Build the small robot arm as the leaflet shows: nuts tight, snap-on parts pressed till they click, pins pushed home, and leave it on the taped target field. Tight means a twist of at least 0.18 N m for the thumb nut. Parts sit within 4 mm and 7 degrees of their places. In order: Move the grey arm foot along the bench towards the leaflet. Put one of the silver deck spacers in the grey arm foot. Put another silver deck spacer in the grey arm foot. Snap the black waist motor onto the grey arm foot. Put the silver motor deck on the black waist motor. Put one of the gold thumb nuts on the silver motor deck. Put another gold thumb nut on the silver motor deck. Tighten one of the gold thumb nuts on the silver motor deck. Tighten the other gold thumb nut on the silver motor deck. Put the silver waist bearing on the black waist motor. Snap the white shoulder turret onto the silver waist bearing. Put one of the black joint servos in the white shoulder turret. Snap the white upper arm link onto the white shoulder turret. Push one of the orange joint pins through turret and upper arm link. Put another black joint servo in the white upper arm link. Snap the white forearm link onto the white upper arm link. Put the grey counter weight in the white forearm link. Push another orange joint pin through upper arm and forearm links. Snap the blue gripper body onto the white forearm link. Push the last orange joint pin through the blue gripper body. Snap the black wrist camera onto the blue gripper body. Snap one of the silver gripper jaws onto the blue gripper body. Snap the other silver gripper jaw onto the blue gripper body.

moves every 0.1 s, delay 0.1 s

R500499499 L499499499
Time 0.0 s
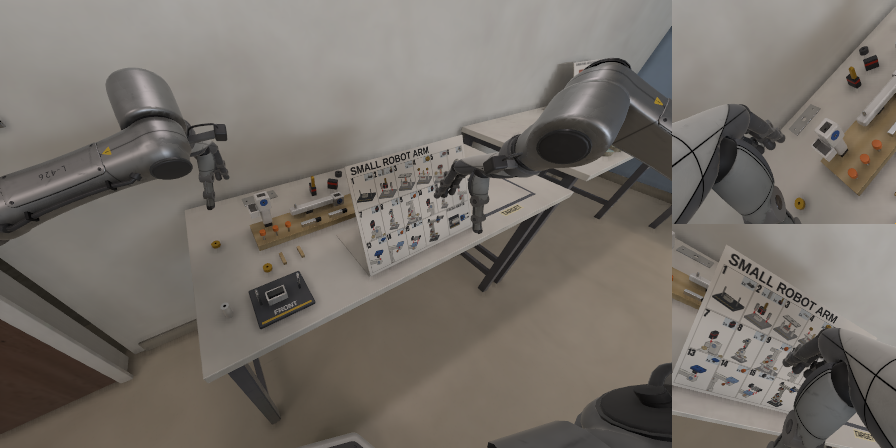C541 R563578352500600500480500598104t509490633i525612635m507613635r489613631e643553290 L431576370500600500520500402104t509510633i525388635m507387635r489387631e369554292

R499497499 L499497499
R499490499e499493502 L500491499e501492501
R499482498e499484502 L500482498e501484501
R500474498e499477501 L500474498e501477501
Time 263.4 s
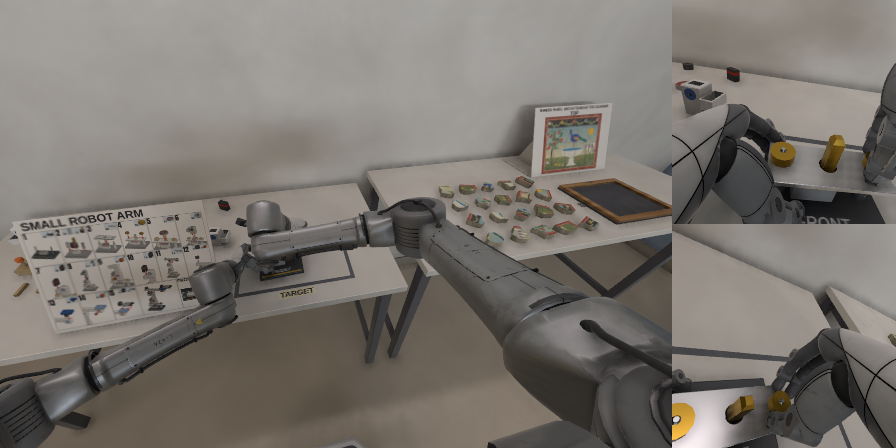C541 R465641385500600500533499595023t515530634i526569634m507570635r489543565e542581342 L443651379556573539552505415055t513482634i525410635m507411635r489456570e376612267

R502500499499441501500
R501499500499441501500t500499501i500501501m500501501r500500503e546480504
R501499499499441501500t500502501m500498501r500500507
R501499499499440501500i500498501m500497501e524466504
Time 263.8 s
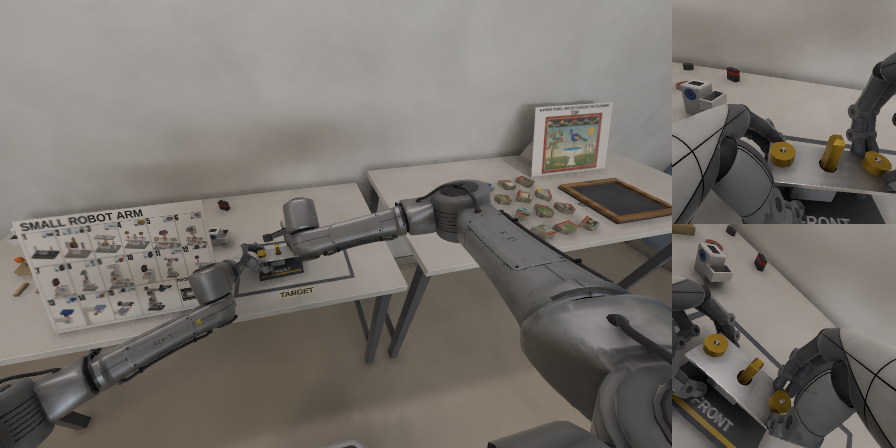C541 R465641384502600500452501588026t515529634i526571635m507572635r489543566e561573345 L443651379556573539552505415055t513482634i525410635m507411635r489456570e376612267

R501499500499453502500t501505500i500496500m500496500
R501499501499477503500t501504500m500501500
R500499501499494502500t500499500i500495500m500501500
R500499500t500504499i500499500m500498499r500500499
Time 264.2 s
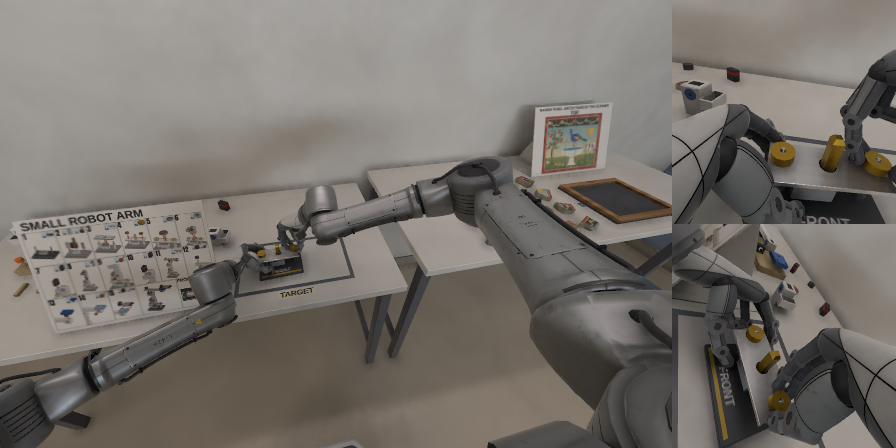C541 R465641384500600500414500552021t515532634i526569635m507570635r489543572e567562346 L443651379556573539552505415055t513482634i525410635m507411635r489456570e376612267

R500500499500512500500t501511497i499496499m500493498r500500497
R501500499500534500500t501514496i499496498
R500500500500551500500t501510498m500496499r500500497e485532496
R500500500500559500500t501510497i499494498m499494498r500500497
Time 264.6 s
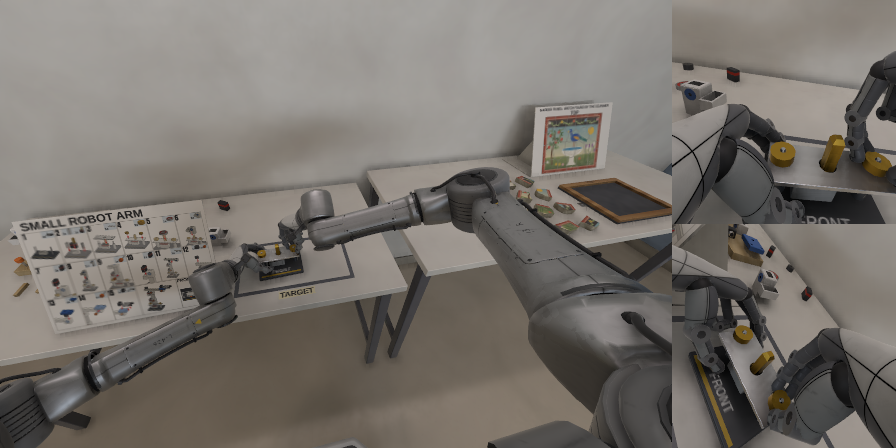C541 R465641384500600499433500575018t516534634i526568635m507568635r489543569e567567345 L443651379556574539552505415055t513482634i525410635m507411635r489456570e376612267

R499499500501560500500t501512497r500500497e459523497
R499500500501560500500t501514496i499493498m499494498r500500497
R499499500501559499500t501516495m500493497r500501497e444517493
R499499500500560499500t501517495m500495498r500501497
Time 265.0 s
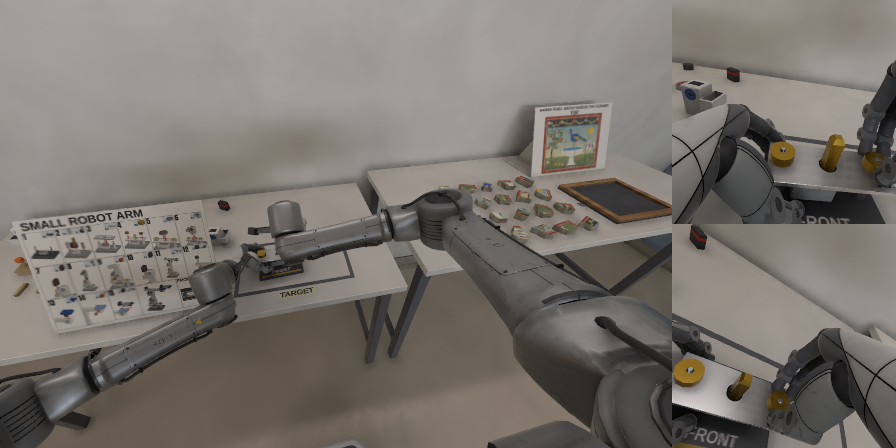C541 R465641385498600499510501599017t516533634i526567635m506566635r489543565e554577344 L443651379556574539552505415055t513482634i525410635m507411635r489456570e376612267

R500499500500548498500t501508498i499497499m500497499r500500499
R501500499500526498500t500499500i500501500m500499500r500499502
Ri500501500m500499500
Rt500499500i500501500m500500499
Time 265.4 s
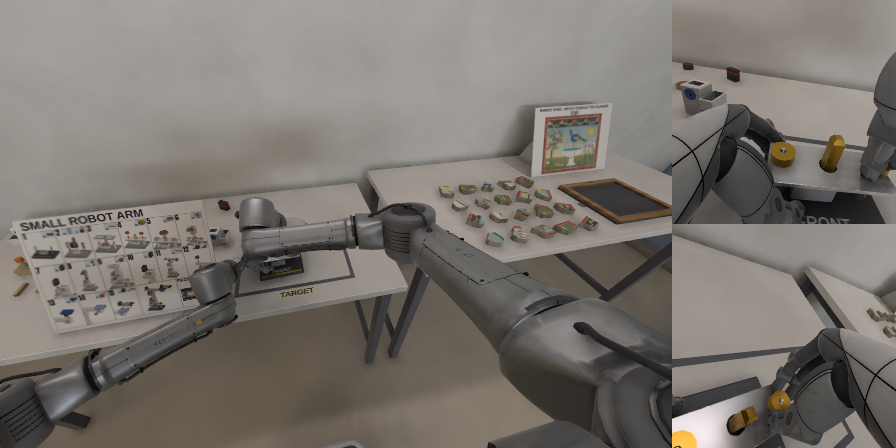C541 R465641384499600500560501580020t515532634i527568635m506568635r489543564e537583340 L443651379556573539552505415055t513482634i525410635m507412635r489456570e376612267

Rt500499500i499501500
Rt500499500i499501500m500501500
R500499500t499495500i500505500m500506500
Rt499493500i500510500m500511500r500500503
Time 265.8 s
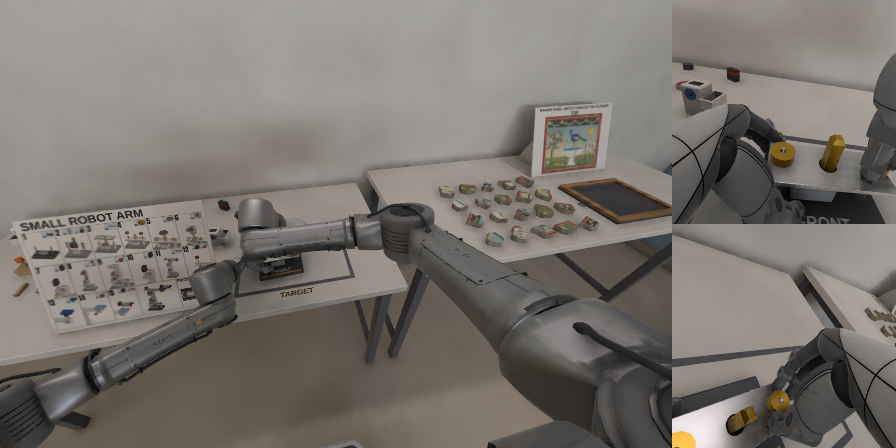C541 R465641384500600500560500580022t515530634i526570635m506569635r489543565e536583340 L443651379556573539552505415055t513482634i525410635m507411635r489456570e376612267

Ri500508500m500508500r500500504
R501500500i500504500r500500504
Rm500500501r500500503
hold
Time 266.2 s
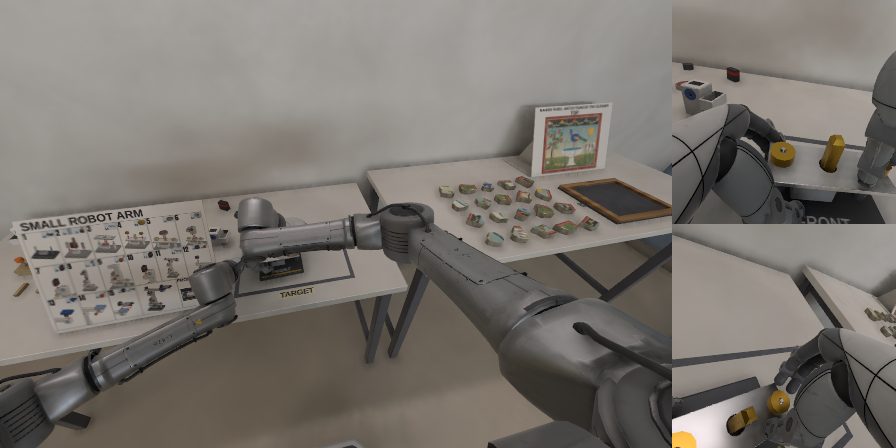C541 R465641384500600500560500580038t514524634i526578635m507578635r489543570e536583340 L443651379556573539552505415055t513482634i525410635m507411635r489456570e376612267

hold
Rt500503500i499497500m500497500r500500501
Rt500505499i499498500m500498499
Rt501517496i499493499m500492497r500501498
Rt500501500i500499500m500499500r500501500
R501500500500490500500t500506499i500497500m500497500r500500499e509494504
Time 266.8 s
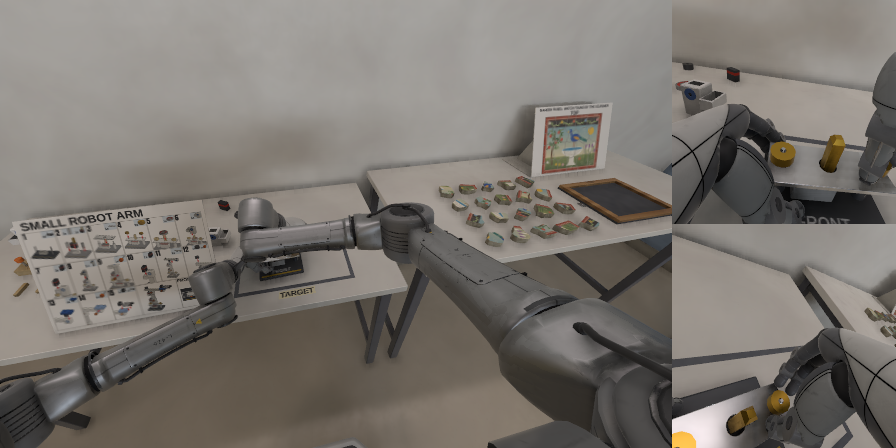C541 R465641384500600500560500580028t515530633i525575635m507574634r489543571e536583340 L443651379556573539552505415055t513482634i525410635m507411635r489456570e376612267

R501499500500472500500t499494502i501502501m500503502r500499501
R501499500500459500500
R502499500500455501500t499494501r500500501e545488508
R502500500500454501500t500498500
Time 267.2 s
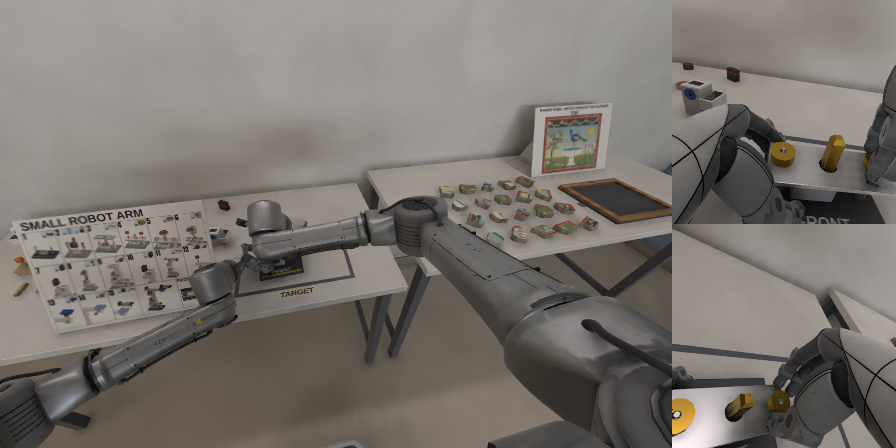C541 R465640384501600500531500595029t515528634i526574635m507574635r489543571e544579342 L443651379556573539552505415055t513482634i525410635m507411635r489456570e376612267

R501499500500454501500e540484505
R501499499500463501500
R501499500500481501500
hold
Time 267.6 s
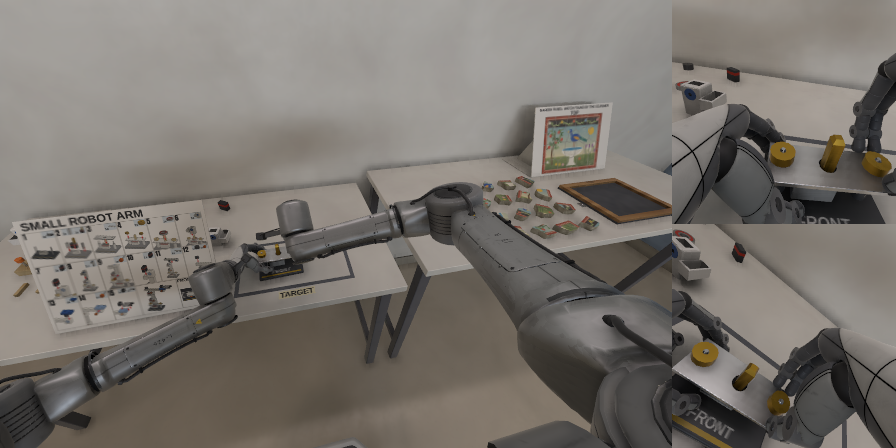C541 R465641384501600501472500596032t515526634i526575636m507575636r489543571e559574345 L443651379556573539552505415055t513482634i525410635m507411635r489456570e376612267

R500500500
Rt501504500i500496500m500496500
Rt501506500i500494500m500494500
hold
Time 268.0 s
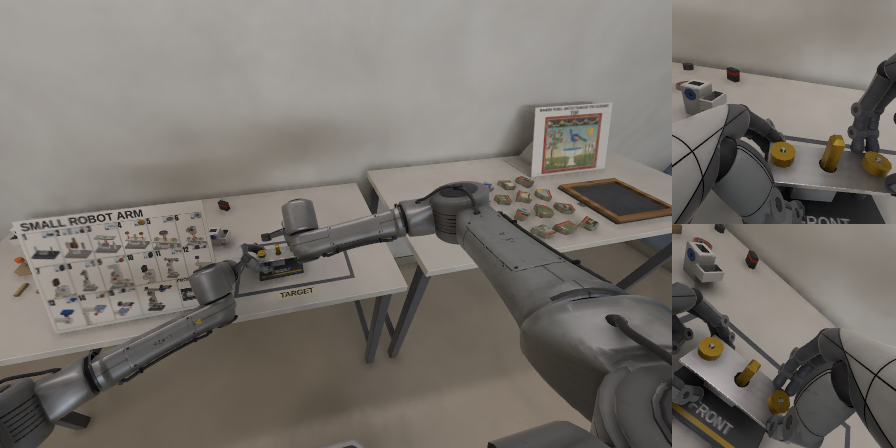C541 R465641384500600500467500594031t515527634i526574636m506574636r489543571e561574345 L443651379556573539552505415055t513482634i525410635m507411635r489456570e376612267

Rt501504500i500494500m500494500
Rt500499500i500494500m500494500
Rt500499500i499496500m500499500
Rt502516495i498493497m500493496r500500498
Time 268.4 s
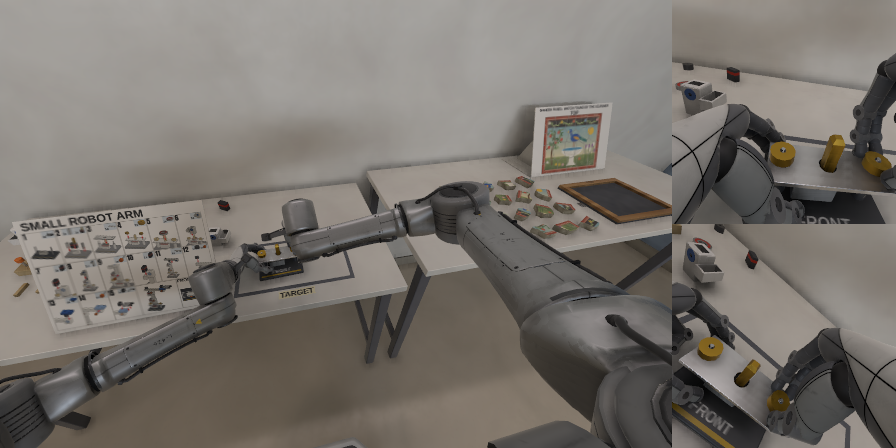C541 R465641385500600500467500594020t515531635i526567636m507567637r489543571e561574344 L443651379556573539552505415055t513482634i525410635m507411635r489456570e376612267

Rt504533487i497486494m499486492r500500497
Rt506543479i497480491m499480489r500500497
Rt504535485i497482493m499484492r500500497
Rt503531488i497484494m500486494r500500497
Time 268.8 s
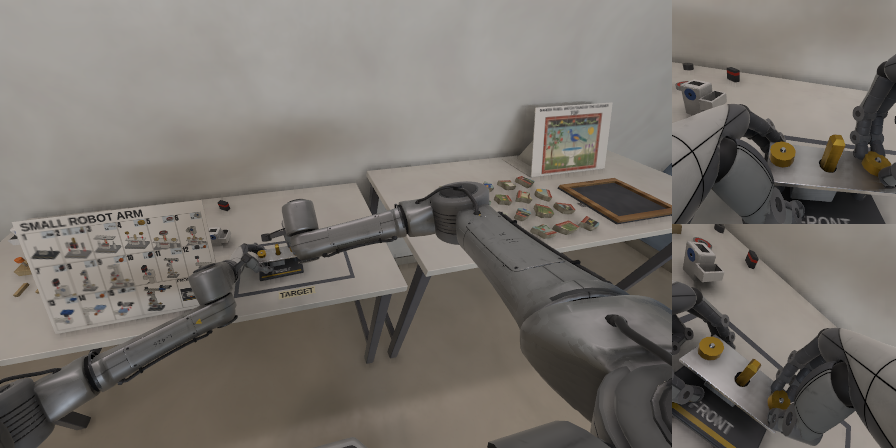C541 R465641384500600500467500594015t516535633i527566635m506566634r489543568e561574344 L443651379556573539552505415055t513482634i525410635m507411635r489456570e376612267

Rt503532487i496483494r500500497
Rt503531487i497484494r500500497
R500499500t503530488r500501497
R500499500500509500500t503534485i497482493m500485493r500501497
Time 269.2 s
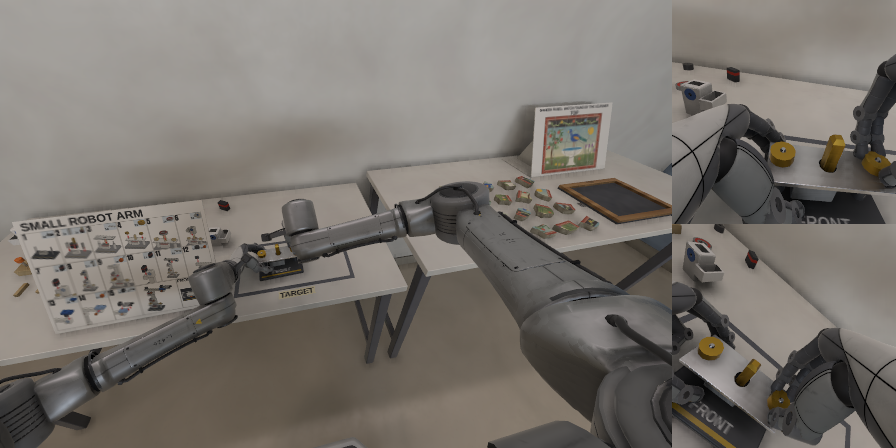C541 R465641384500600500467500594016t516534634i526567635m506566635r489544565e561574344 L443651379556573539552505415055t513482634i525410635m507411635r489456570e376612267

R500499500500526500500t504538482i496480491m500483491r500501497
R500499500500540500500t504539481i495479491m500482491r500501498e466512497
R499499500500546500500t504539481
R500499500500547500500t504539481r500502499
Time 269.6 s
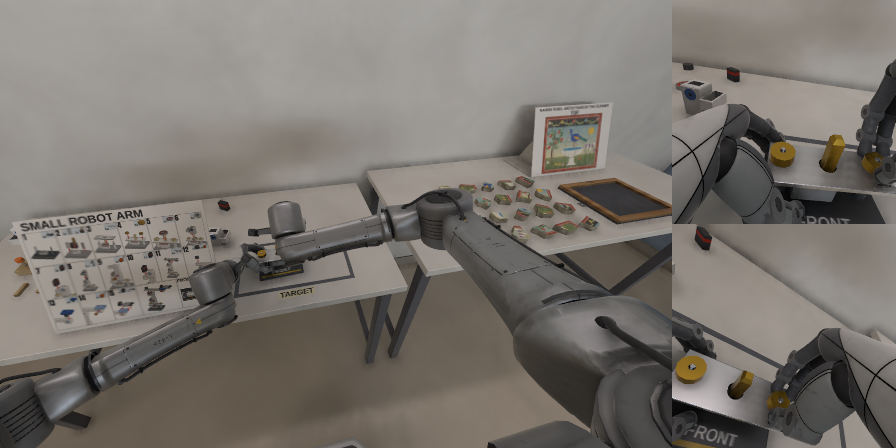C541 R465641384499600500505500600015t516534634i526566635m507565635r489545561e554577344 L443651379556573539552505415055t513482634i525410635m507411635r489456570e376612267

R500499500500547500500t504540480e452511491
R500499499500537499500t504540480
R501499499500520499500t504540480i497480492
R501499499500507499500t502522493i499489497m499490496
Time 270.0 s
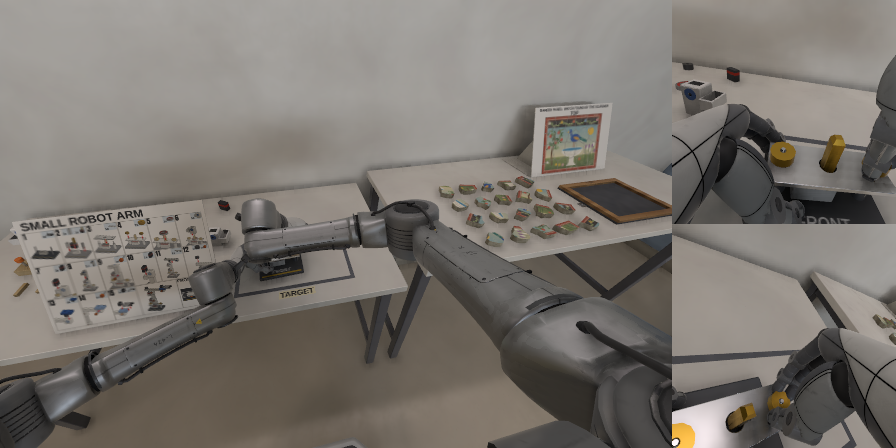C541 R465641384499600500557501582016t516534634i525566635m507566635r489547560e538581341 L443651379556573539552505415055t513482634i525410635m507411635r489456570e376612267

Rt500499500i500499500m500499500
Ri499500500
R501500500t500499500i499501500m500500499
Rm500500499
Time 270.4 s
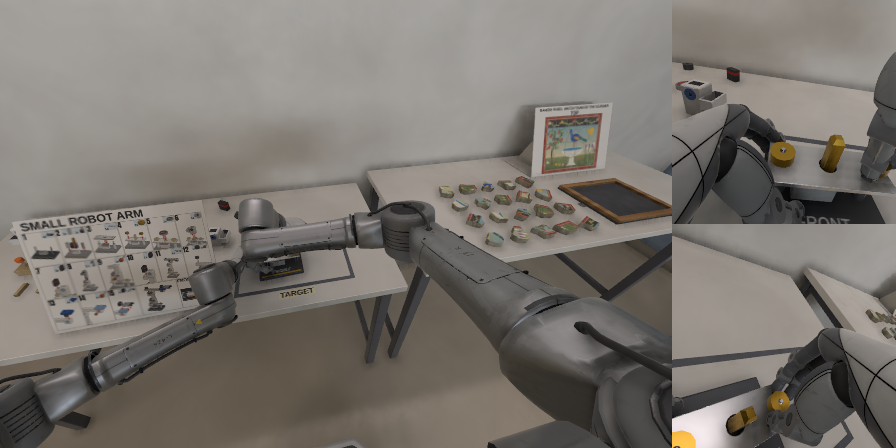C541 R465641384500600500559500581020t515531634i526568636m507568636r489547560e536582340 L443651379556573539552505415055t513482634i525410635m507411635r489456570e376612266

R501500499500501500500t500500499i499501499
Rt499496499i499504499m500504499r500500501
R501500500500500500500t499492500i499509499m500509500r500498505
Rt499492500i500511500m500510500r500499506
Rt499496501i501506501m500506501r500499506
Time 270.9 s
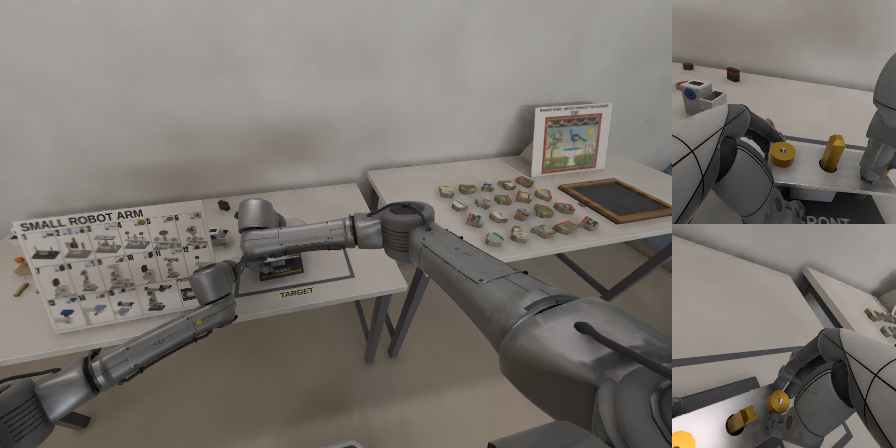C541 R465641384500600500560500580029t515528634i525573635m507572635r489546562e536582340 L443651379556573539552505415055t513482634i525410635m507411635r489456570e376612267

Ri501501500r500499505
Ri501498500r500498504
Rr500499503
Rt501503500i500497501m499496500r500499502
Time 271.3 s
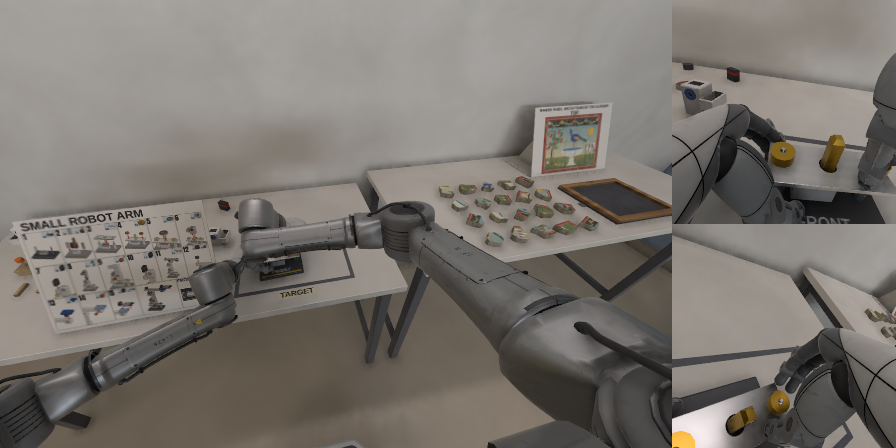C541 R465641384500600500560500580039t514523634i526578635m507578635r489544569e536582340 L443651379556573539552505415055t513482634i525410635m507411635r489456570e376612267

Rt501506499i500499500m499497499
Rt502517496i499493499m499492498r500500498
Rt500503499i500497499m500498499r499500500
R500500500500490500500t499496501i500499500m500501501r500500501
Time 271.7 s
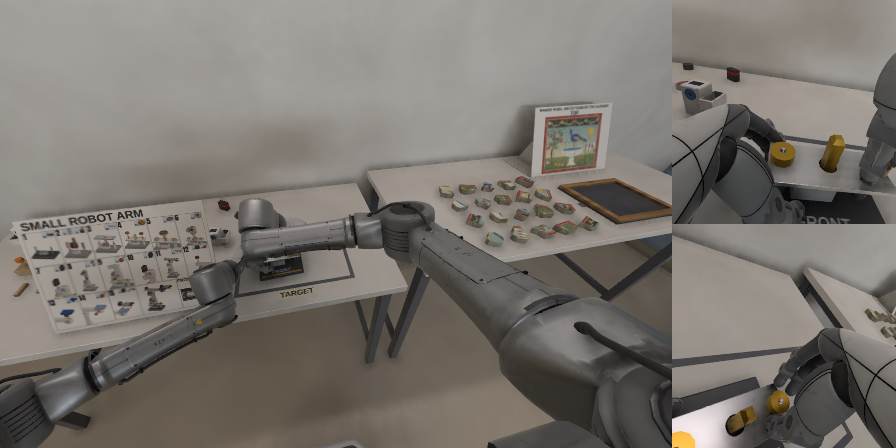C541 R465641384500600500560500580028t515530633i526575635m506574635r489543571e536582340 L443651379556573539552505415055t513482634i525410635m507411635r489456570e376612267

R501499500500473500500t499493501
R501499500500460500500t499496501i500502501e539489509
R502499500500455501500t500499500
R501500500500454501500e543485507
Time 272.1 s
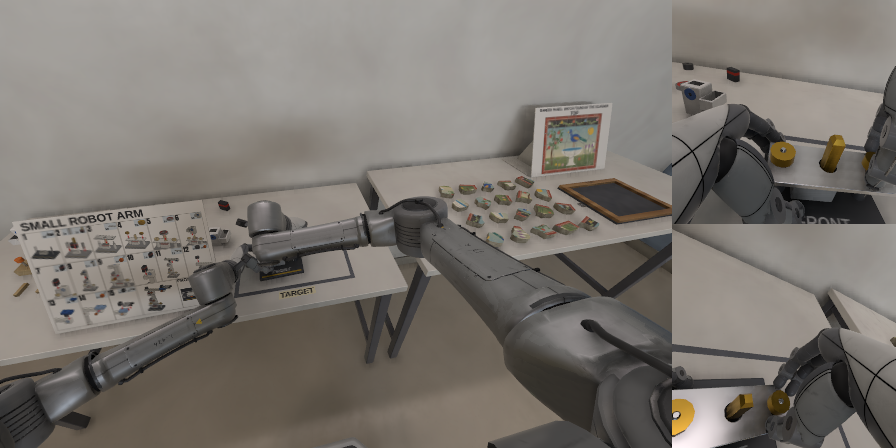C541 R465641384501600500531500595032t515526634i526574635m506575635r489543572e544580342 L443651379556573539552505415055t513482634i525410635m507411635r489456570e376612267

R501500499500454501500
R501499499500463501500
R501499500499480501500
R501500500
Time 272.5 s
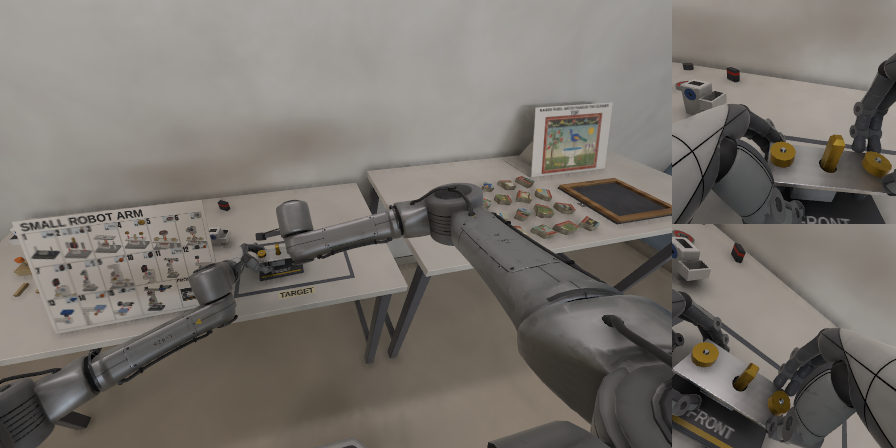C541 R465641384501600501472499596032t515526634i525575636m506575635r489543572e559574344 L443651379556573539552505415055t513482634i525410635m507411635r489456570e376612267

hold
Rt500503500i500495500m500496500
Rt501505500i500494500m500495500
Ri500493500m500495500
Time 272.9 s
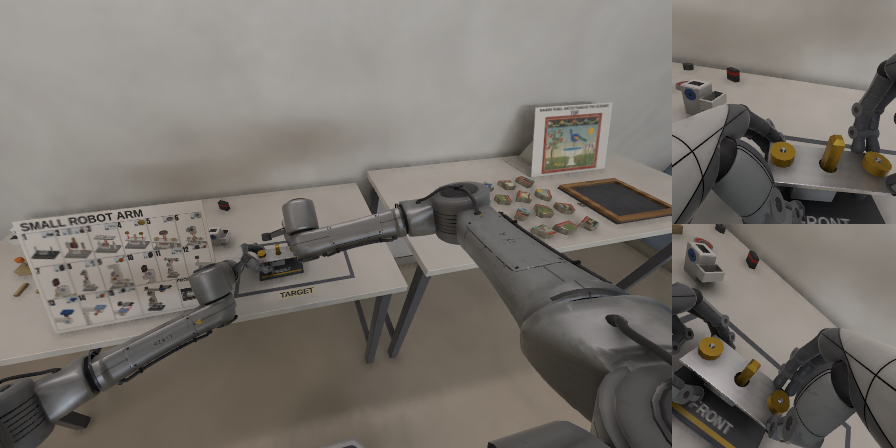C541 R465641384500600500467500594031t515527634i525574636m506574636r489543572e561574344 L443651379556573539552505415055t513482634i525410635m507411635r489456570e376612267

Rt501504501i500493500m500495500
Rt500503501i500493500m500495500
Rt500501500i500499499m500494500
Rt501509497i499493497m500496498r500500499
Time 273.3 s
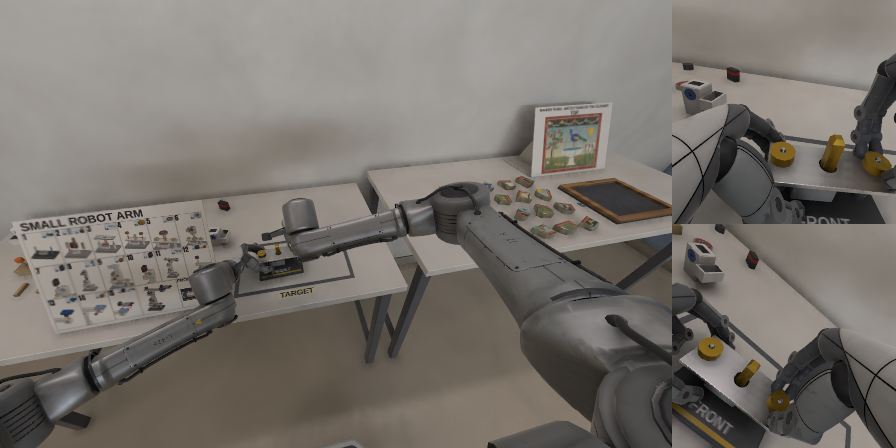C541 R465641384500600500467500594020t515531635i526567637m506568636r489543572e561574344 L443651379556573539552505415055t513482634i525410635m507411635r489456570e376612267

R500500499t503525490i497486494m500489494r500500497
Rt505539482i496478491m499483490
Rt503532487i497481494m499485493r500500497
Rt503532486i497480493r500500497
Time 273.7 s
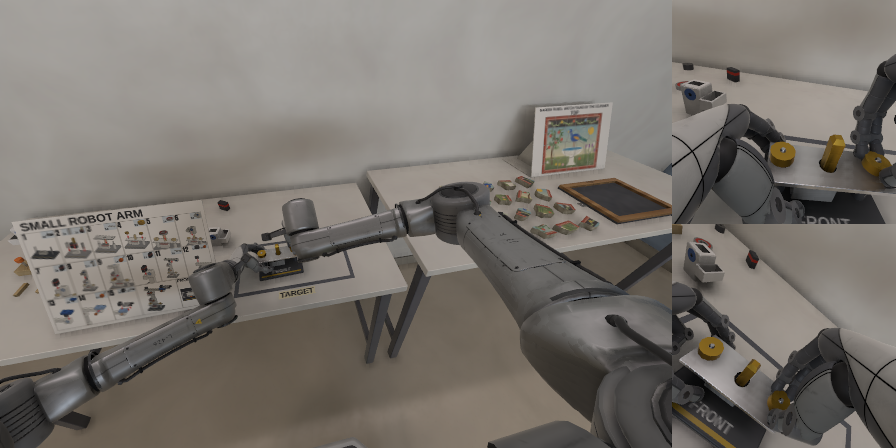C541 R465641384500600500467500594016t516534634i526567635m506566635r489543569e561574344 L443651379556573539552505415055t513482634i525410635m507411635r489456570e376612267

Rt504535484i496479492m501484493r500500497
Rt505539481i495477490m500483491r500500497
Rt505539481r500501497
R500499500500509500500t504539481r500501497
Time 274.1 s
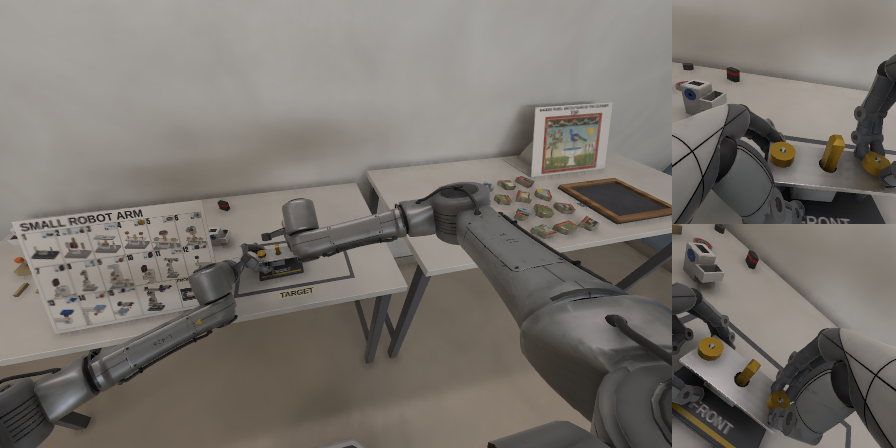C541 R465641384500600500467500594016t516534634i525567636m506566635r489543566e561574344 L443651379556573539552505415055t513482634i525410635m507411635r489456570e376612267

R501499500500527500500t504539481r500501497e478508499
R501499500500541500500t504539481i498476490m502484492r500501497
R501500500500546499500t504539481
R501500500500546499500t504539481i496479491m501482491r500501499e454512493
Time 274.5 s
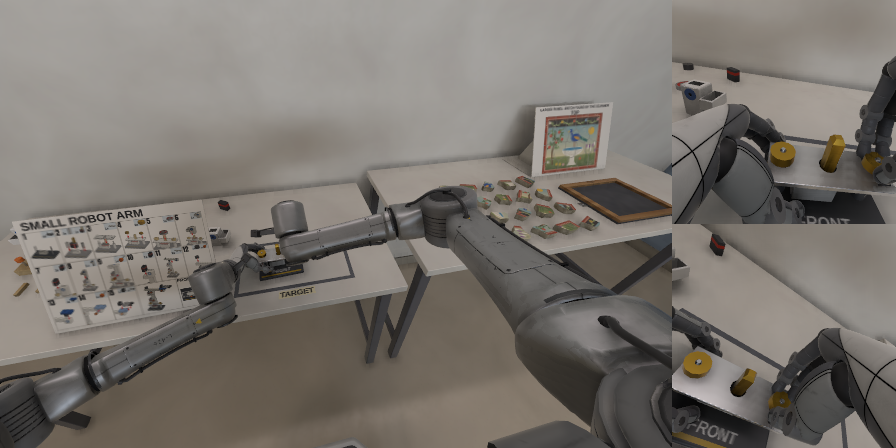C541 R465640384499600500498500600015t516534634i526565636m505566634r489545562e554577344 L443651379556573539552505415055t513482634i525410635m507411635r489456570e376612267

R501500500500547499500t504539481r500502499
R503500500500537499500t504538481i494483492m498478489
R504500499500520499500t504538481i497485493m499477489
Rt501517494i500499500m500488496r500499500
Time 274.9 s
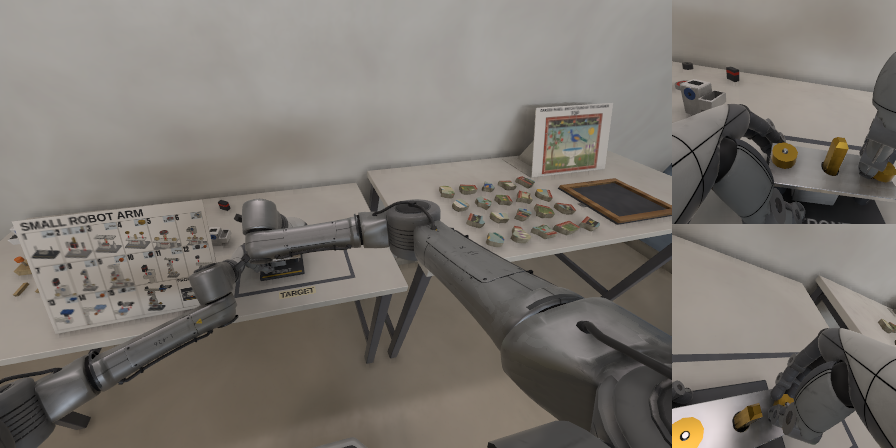C541 R465641384499600500555501583007t517538633i523554632m506569635r489547560e538582340 L444651379556573539552505415058t513484634i525410635m507411635r489456570e377612267

R505499500500502499500t499496501i502508503m501500500
Ri502508503
R504500500500500499500t499497500i501507502m500500499
Rt500499500i501504501m500501500
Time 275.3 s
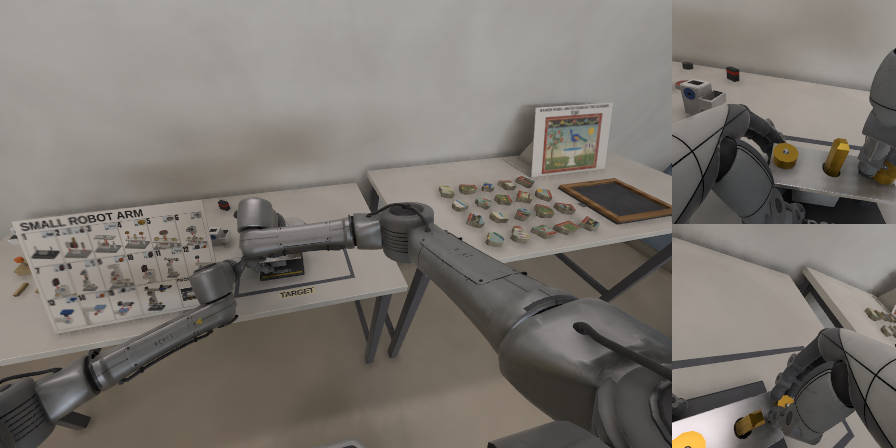C541 R465640384499600500560500580014t516534634i525559633m507570636r489546560e536582340 L444651379556573539552504415058t513484634i525410635m507411635r489456570e376612267

Rt500499500m500502500
Rt499496500i500506501m500505500r500500501
Rt499492500i500512501m500508500r500498505
Rt498490500i500513501m500508500r500498508
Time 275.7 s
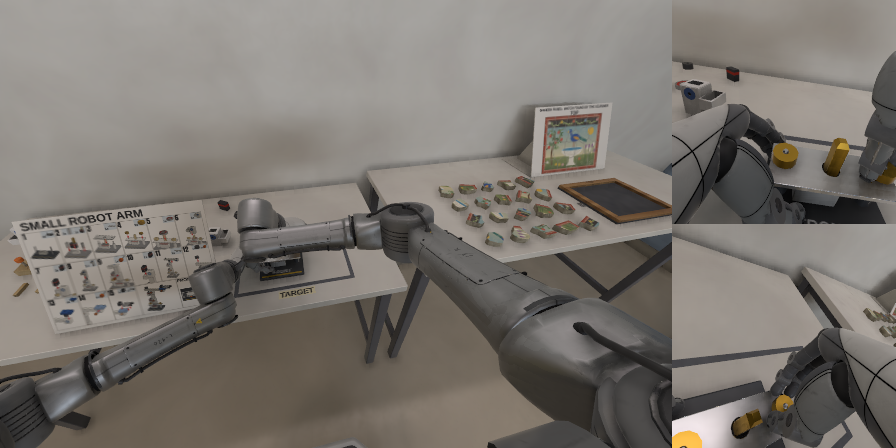C541 R465640384500600500560500580021t515531634i526564635m507572636r489546560e536582340 L443651379556573539552505415058t513484634i525410635m507410635r489456570e376612267

Rt499494500m500504500r500498507
Rt500498500i500505500r500499506
Rt500501500m500498500
hold
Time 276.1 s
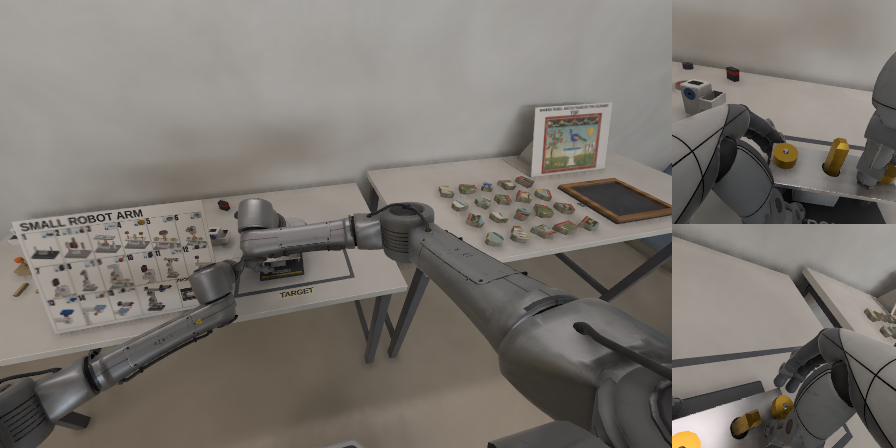C541 R465640384500600500560500580039t514522634i526576635m507579636r489543569e536582340 L443651379556573538552505415058t513484634i525410635m507410635r489456570e376612267

hold
hold
R501493500r500500501
R501482500
R503470501500497500500e507482507
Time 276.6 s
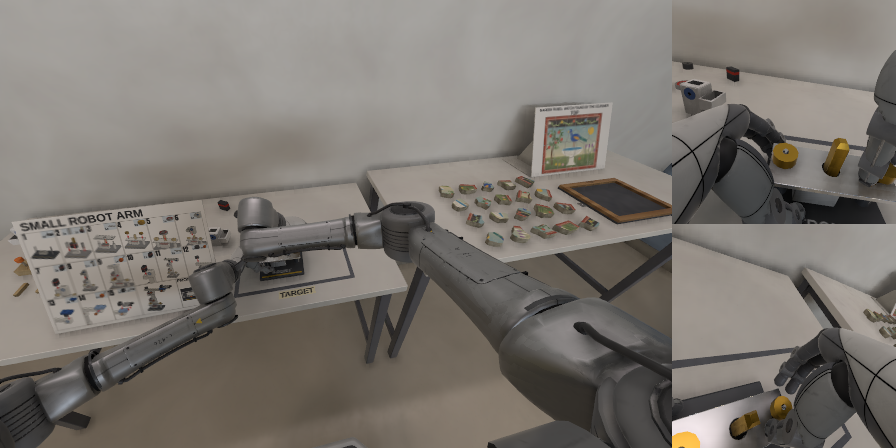C541 R465639384500600500560500580038t514523634i525578635m507577636r489543571e536582340 L443651379556573538552504415058t513484634i525410635m507410635r489456570e376612267

R508461503501491500500e518477510
R518459508502486501500e532475512
R528463513502483501500
R536470517502482501500
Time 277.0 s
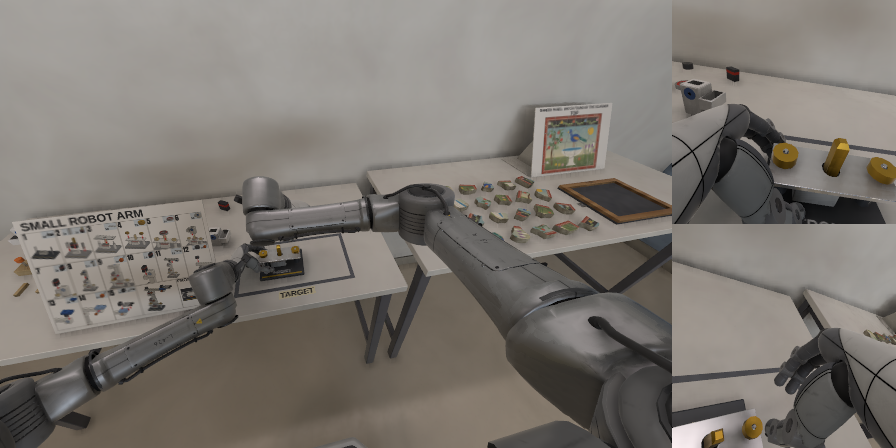C541 R470624387499600503548498588038t514523634i525578635m507577636r489543572e543574344 L443651379556573539552505415058t513484634i525410635m507410635r489456570e376612267

R539474519502481501500
R539477518501481501500
R538479518501481502500e555482496
R538481517502481502500e553482493
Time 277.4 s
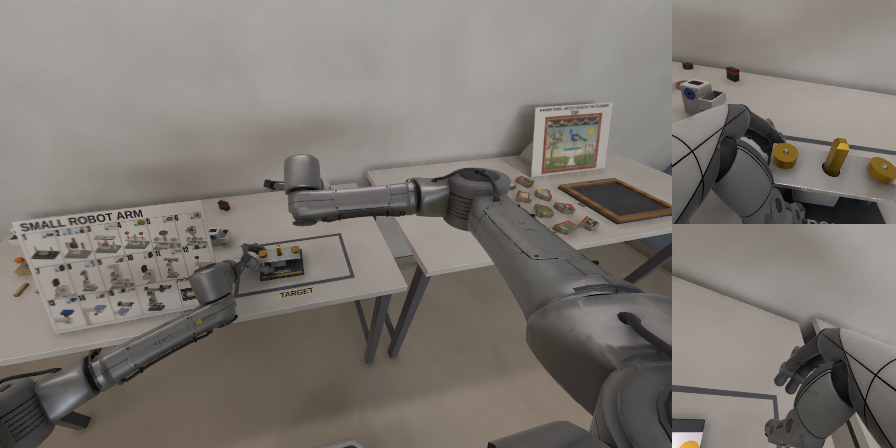C541 R485613394497600505523496597038t514523634i525578635m507577636r489543572e565566346 L443651379556573538552505415058t513484634i525410635m507410635r489456570e376612267

R538481516502481502500
R538481513502481503500
R539481510501482503500
R539481507501482503500
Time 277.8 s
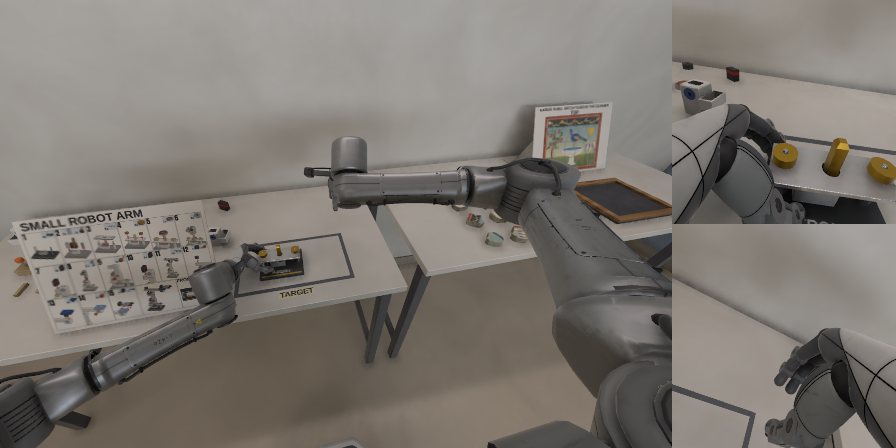C541 R500605400492600506496493600038t514523634i525578635m507577636r489543572e587560341 L443651379556573538552505415058t513484634i525410635m507410635r489456570e376612267

R539482505501481503500
R539482503501481503500e544481476 Le504504500
R539483501501481503500
R539482500500481503500
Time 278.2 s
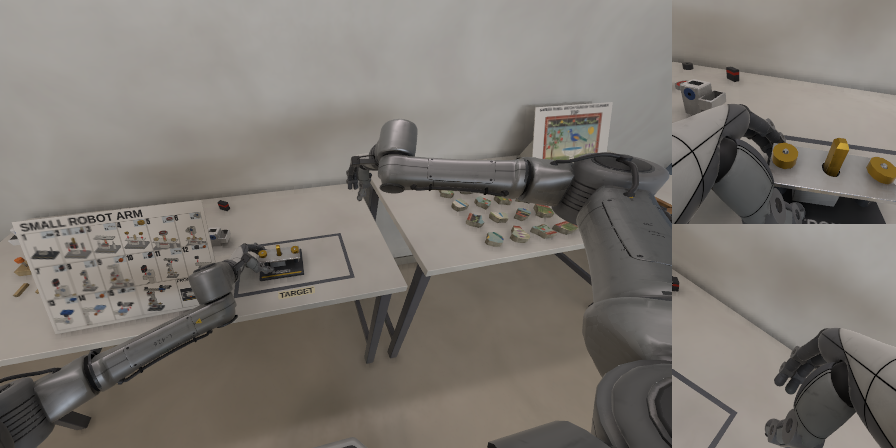C541 R516598402488599505470491595038t514523634i525578635m507577636r489543572e606553332 L443651379556573538552505415058t513484634i525410635m507410635r489456570e375612267

R540483499500481503500
R540482498500481503500
R539482496500481503500
R539482495499481503500
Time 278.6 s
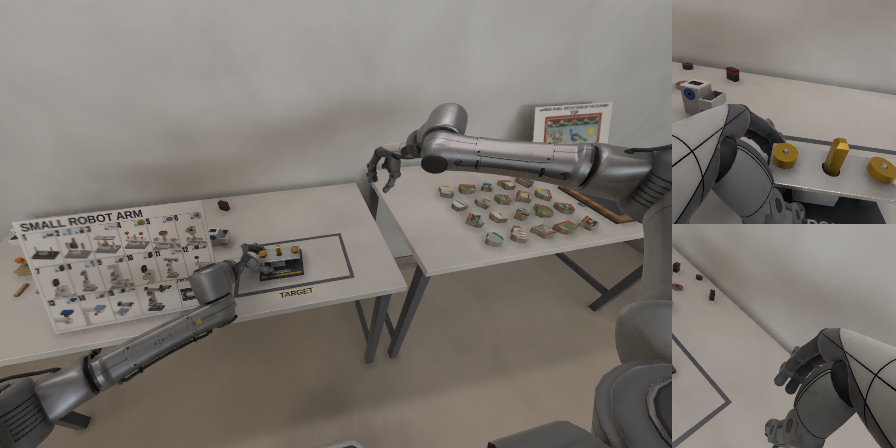C541 R532591401483598502445488583038t514523634i525578635m507577636r489543572e620545321 L443651379556573538552505415058t513484634i525410635m507410635r489456570e375612267

R540482495499482503500
R540481494499481503500
R540481492499481503500
R541481491498481502500
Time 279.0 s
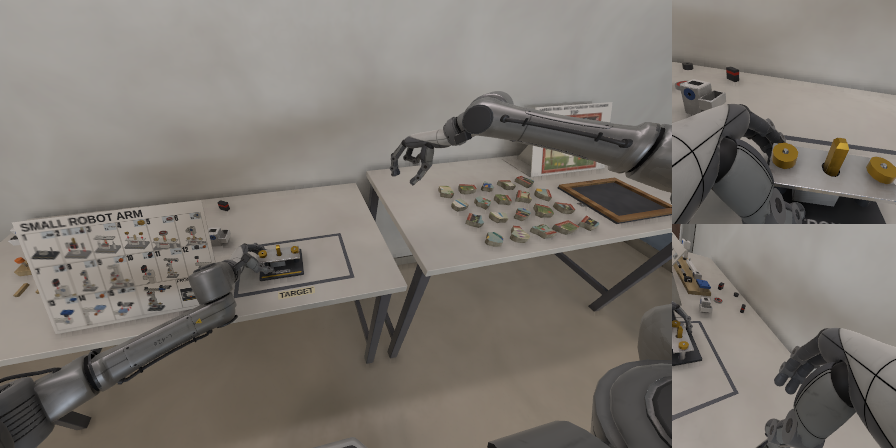C541 R549583399479598498426485565038t514523634i525578635m507577636r489543572e627539313 L443651379556574538552505415058t513484634i525410635m507410635r489456570e375612267

R542481489498480502500
R541481489498481503500
R538482489497483503500
R533485490497485501500e496497504
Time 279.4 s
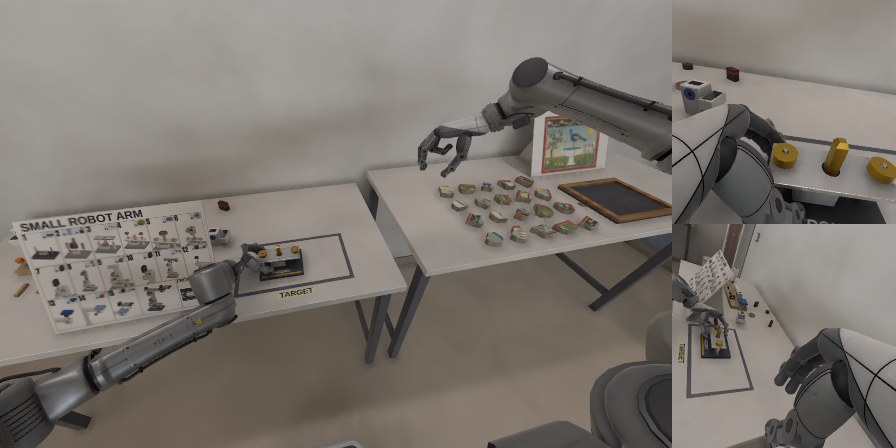C541 R566576394476597492412482544038t514523634i525578635m507577636r489543572e630539309 L443651379556574538552505415058t513484634i525410635m507410635r489456570e375612267

R526488492497488501500
R517492494498492500500 L500505498500501501500
R507496497498496500500 L502499497500504501500
L502491497500506501500
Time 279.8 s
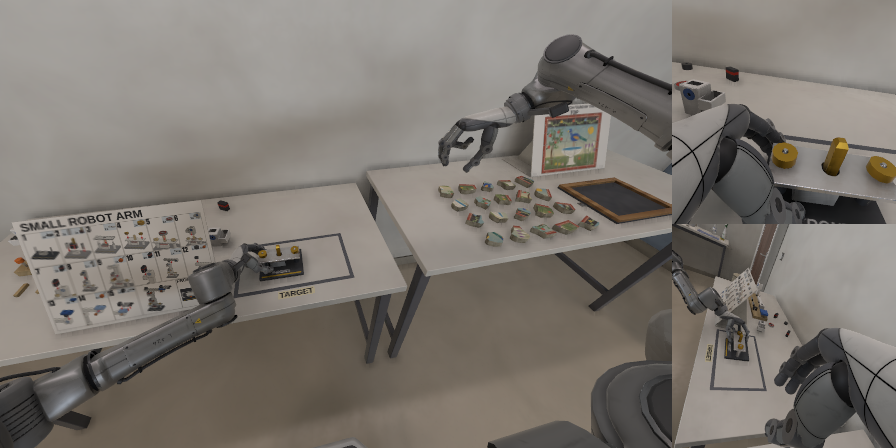C541 R576571391477596487407482531038t514523634i525578635m507577636r489543572e630538309 L443651379556574538552505414057t513484634i525410635m507410635r489456570e375612267

L502483498500504501500
L502475499499502504500t500502500r500500501
L505472497495501509500t500502500i500499500m500499500
L507472496492501513500e495462532
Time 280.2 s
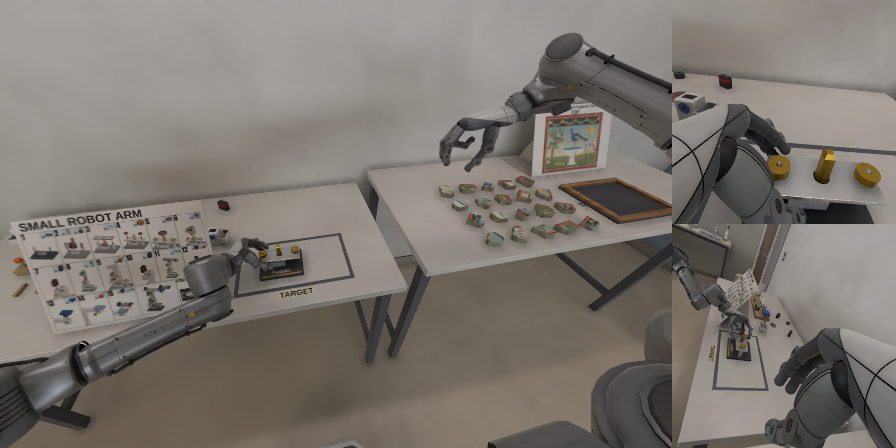C541 R576571391477596486407482531038t514523634i525578635m507577636r489543572e630538309 L444644378555577534547505412062t512488634i525410635m507409635r489456571e372607268

L508473496490501514500
L508474496490502515500
L510475495490502515500
L510475495490502514500
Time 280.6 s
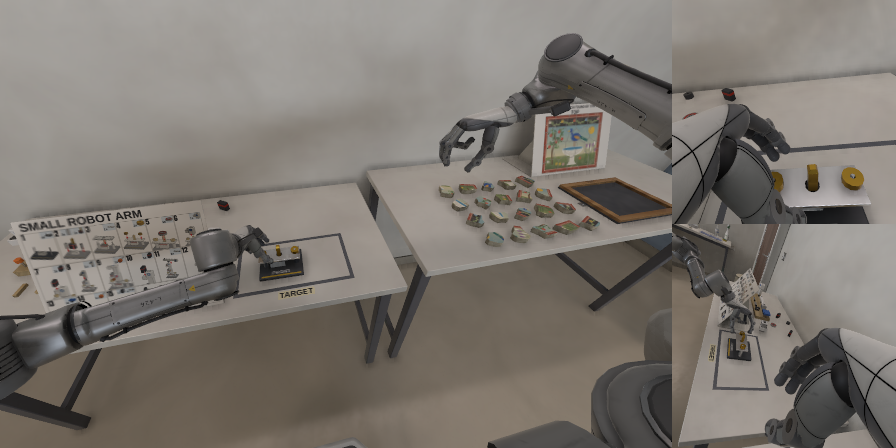C541 R576571391477596485407482531038t514523634i525578635m507577636r489543572e630538309 L447634376539589523545503411064t512489634i525409635m507409635r489456571e371593280

L510475495491501513500
L508474495493501511500t501497500i500503500m500504500e511471526
L504473497t501496500i500505500m500505500
L498469502498502503500t501496500i500505500m500505500
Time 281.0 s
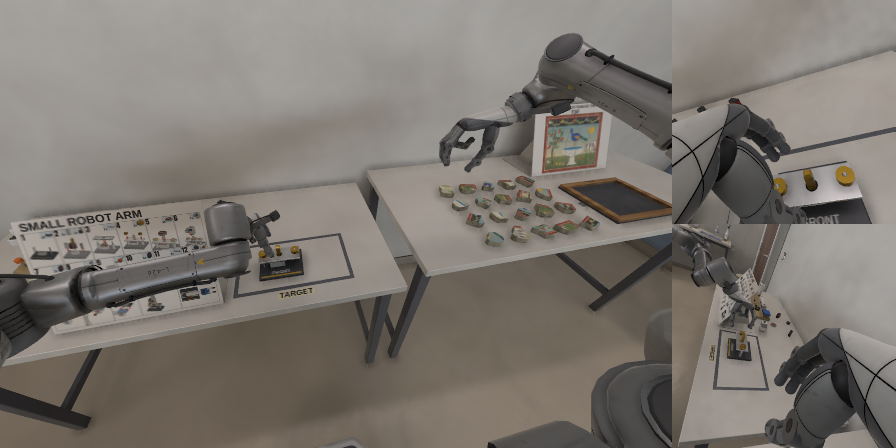C541 R576571391477596485407482531038t514523634i525578635m507577636r489543572e630537309 L450625374524596513544501410061t512488634i525410635m507410635r489456571e375581291

L493465510498505503500t500496500i500502500
L487468521498507504500t501482497i500508499m500508498r500500498
L482477532498508505500t500499500i500501500m500501500r500501500e504474511
L479487537498508505500r500500501e506481510
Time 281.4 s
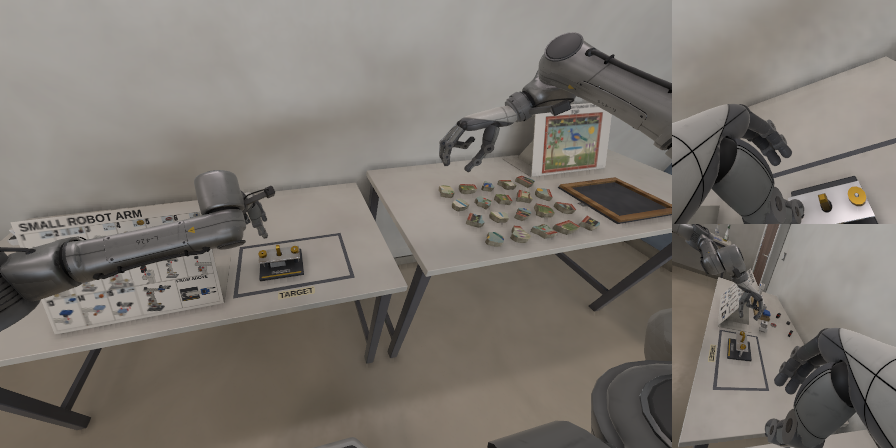C541 R576571391477596486407482531038t514523634i525578635m507577636r489543572e630537309 L446612380520598509537501407043t514477633i525418635m507418634r489456570e375571295

L480491535499507504500e507486509
L483493528500505503500e507491508
L487495520501503502500e506495506
L491496513501502501500e505497505
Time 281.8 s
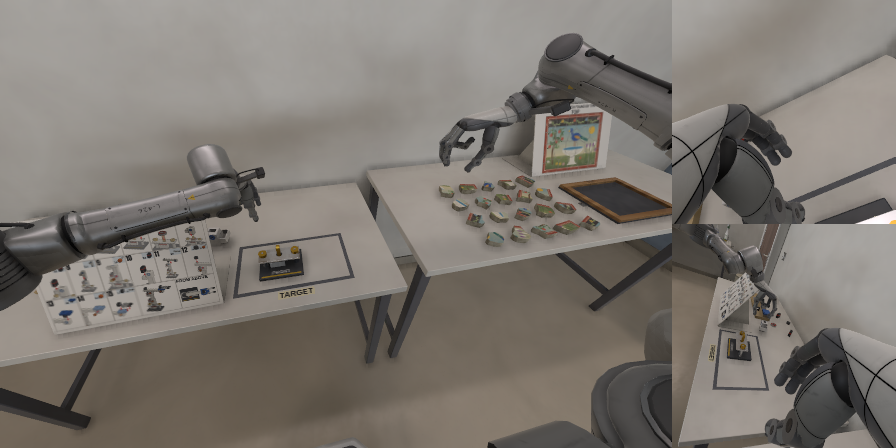C541 R576571391477596485407482531038t514523634i525578635m507577636r489543572e630537309 L439609393515599505528500404052t513484634i525415635m507415635r489456572e377564299

hold
hold
hold
hold
